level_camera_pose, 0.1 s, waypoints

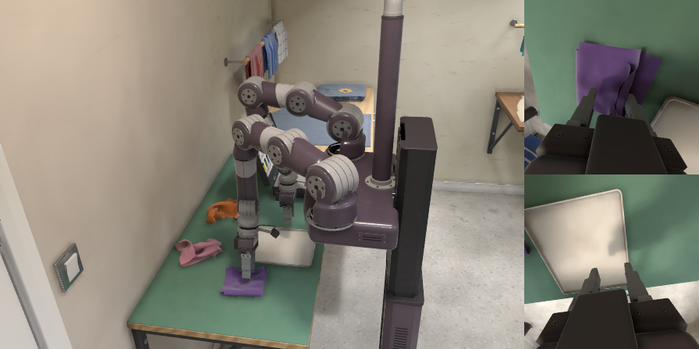R 46 950 1441, 1 100 -1, 20 0 98, 46. L -102 1005 1214, -6 95 -31, 17 32 93, 55. Base. Camera 1040, -3 47 88, 100 6 0
R512737610501600499520500598046 L474751554494595469517532593055 B500500500

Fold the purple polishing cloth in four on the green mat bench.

R512737610501600500520500598046 L474751554494594467516534593055 B500501500
